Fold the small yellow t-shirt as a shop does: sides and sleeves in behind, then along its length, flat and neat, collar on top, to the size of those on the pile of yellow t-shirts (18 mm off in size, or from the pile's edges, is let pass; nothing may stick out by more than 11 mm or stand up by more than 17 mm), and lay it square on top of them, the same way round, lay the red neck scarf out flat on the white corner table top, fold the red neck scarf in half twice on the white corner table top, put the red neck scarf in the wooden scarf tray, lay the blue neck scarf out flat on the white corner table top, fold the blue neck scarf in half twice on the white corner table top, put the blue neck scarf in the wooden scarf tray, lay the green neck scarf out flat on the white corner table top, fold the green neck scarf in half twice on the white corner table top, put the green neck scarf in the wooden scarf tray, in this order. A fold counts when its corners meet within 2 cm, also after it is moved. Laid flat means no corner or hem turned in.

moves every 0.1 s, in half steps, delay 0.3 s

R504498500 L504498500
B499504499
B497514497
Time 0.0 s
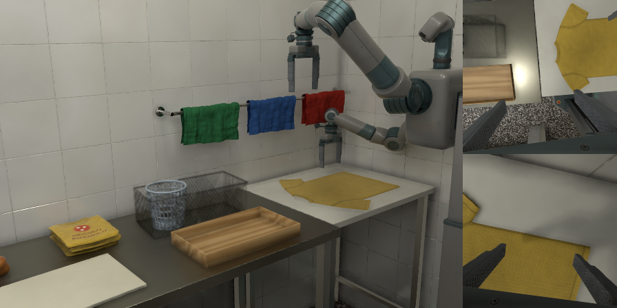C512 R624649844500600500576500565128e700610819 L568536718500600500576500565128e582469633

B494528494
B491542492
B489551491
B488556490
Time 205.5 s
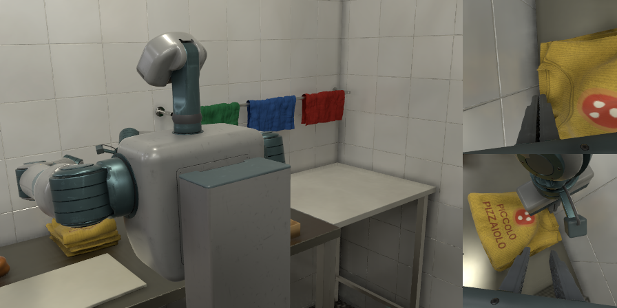C512 R378623656454583532497463593037e494574645 L337646670473584546558553438002e364576554

R497518468490542525500
R499518468492540523500
R499518470492540523500
R499516470492538523500
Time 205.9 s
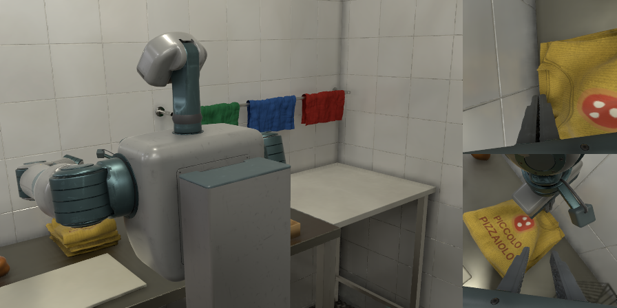C512 R378626651450578538523469592040e494581644 L337646670473584546558553438002e364576554

R500516472492538523500
R500514472492536521500
R502516474494534521500
R502514474494532519500
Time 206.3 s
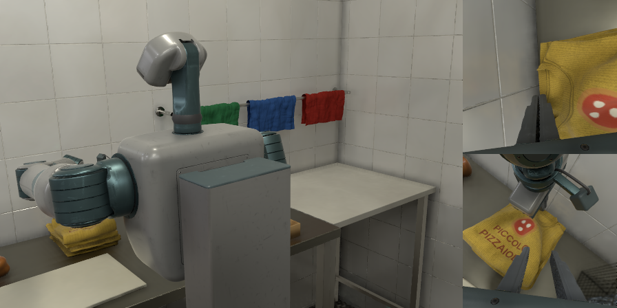C512 R378629647450574545544477587040e492589641 L337646670473584546558553438002e364576554

R500514476494530519500e478536478
R500512478493528517500
R500510480495526514500
R502508482495522512500
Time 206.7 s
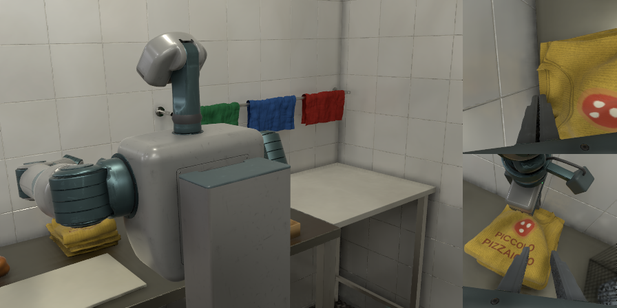C512 R378632642451570552564488576040e489597638 L337646670473584546558553438002e364576554

R503508486497518510500
R501512490499512508500
R499518492
R500526498
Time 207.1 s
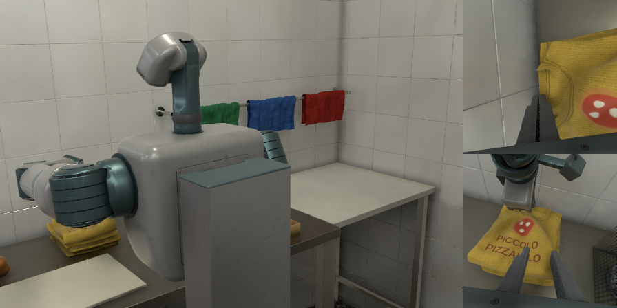C512 R378634639453568557576497565040e486602635 L337646670473584546558553438002e364576554

R500532500
R500536500
R500536500
R500532500
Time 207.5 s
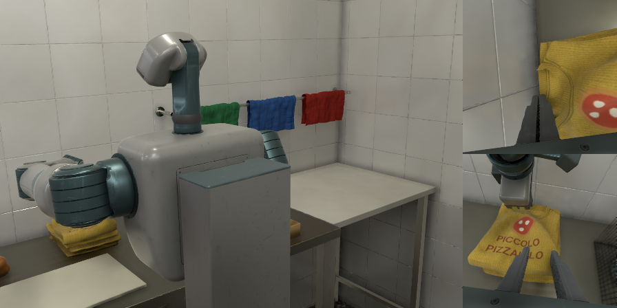C512 R378637638454567559579500561040e485605633 L337646670473584546558553438002e364576554

R500528498e500508496
hold
R502508498
hold
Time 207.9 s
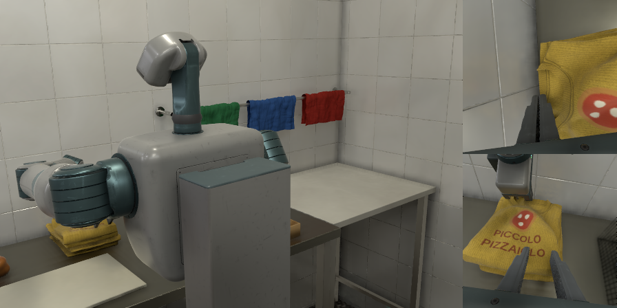C512 R377643639454567559579500561040e486609631 L337646670473584546558553438002e364576554

hold
hold
R500500498
R500504498
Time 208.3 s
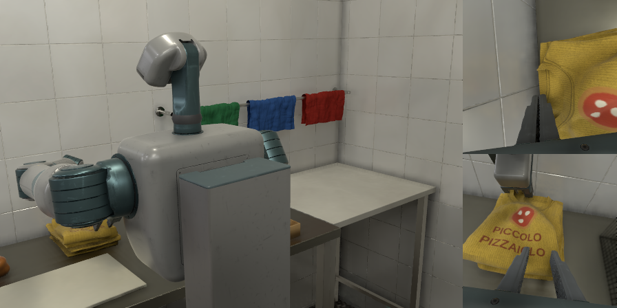C512 R377646639454566559579500561040e486609631 L337646670473584546558553438002e364576554

R500506498
R500508496
R500508498
R502506498
R502504498
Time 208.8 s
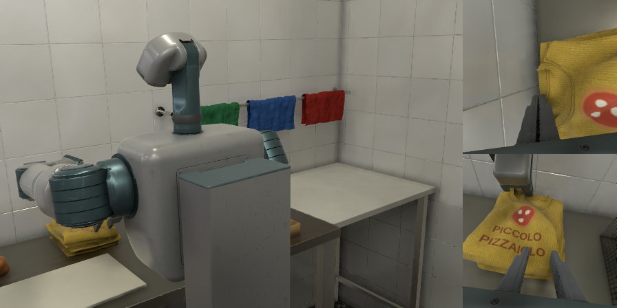C512 R377647639454566559579500561040e486609631 L337646670473584546558553438002e364576554

hold
hold
hold
hold
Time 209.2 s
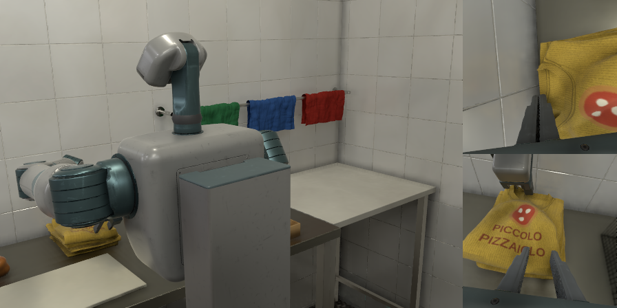C512 R377648639454566559579500561040e487610631 L337646670473584546558553438002e364576554

hold
R500490498
R500480498
R500468498
R500464498
R502462498
R502462496
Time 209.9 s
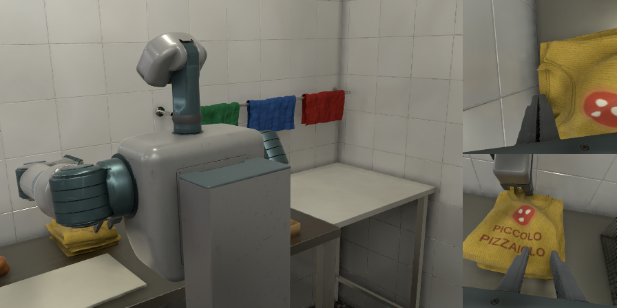C512 R377646639454566559579500561040e486610631 L337646670473584546558553438002e364576554

R498466494500498500500
R491470491502496502500
R480472482502492502500
R471476470504490504500e478488498
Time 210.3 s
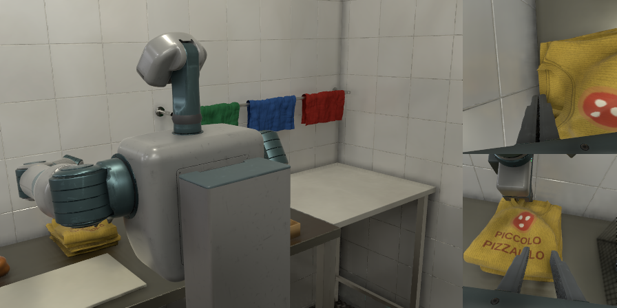C512 R377641639454566559579500561040e486608632 L337646670473584546558553438002e364576554

R460478459504488504500
R454484454506486503500
R448488452506486503500
R448494456504486506500
